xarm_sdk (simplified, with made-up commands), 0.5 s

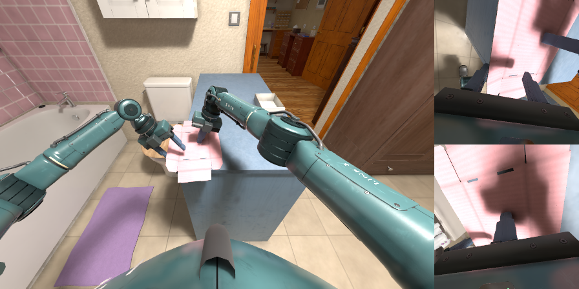R 603 75 875, -3 37 -93, 11 -92 -37, 0. L 519 162 889, 5 -49 -87, 10 -87 49, 67. Base. Head 0 42. Camera 111 0 1289, 74 0 -67, 0 -100 0
right.set_servo_cartesian([603.2, 75.4, 874.7, -158.4, -0.4, 6.4])
right.set_gripper_position(0)
left.set_servo_cartesian([519.0, 162.3, 889.1, 150.6, 0.2, 6.3])
left.set_gripper_position(515)
base.move(0.0, 0.0, 0.0)
head.move(0.0, 42.0)

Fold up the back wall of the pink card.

right.set_servo_cartesian([602.0, 76.7, 865.9, -158.5, 0.0, 6.1])
left.set_servo_cartesian([525.3, 121.1, 921.5, 150.5, 0.2, 6.2])
left.set_gripper_position(512)
base.move(0.0, -0.2, 0.0)
